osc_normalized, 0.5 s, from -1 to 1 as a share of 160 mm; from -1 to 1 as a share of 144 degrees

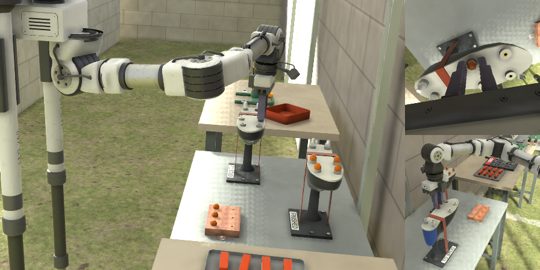R 725 207 913, 0 1 -100, -14 -99 -1, 22. Base. Camera 694 -1419 1390, -8 94 -32, 99 10 5

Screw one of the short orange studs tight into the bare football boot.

[-0.001, 0.003, -0.002, 0.001, -0.003, 0.223, 1.00, 0.000, 0.000, 0.000]
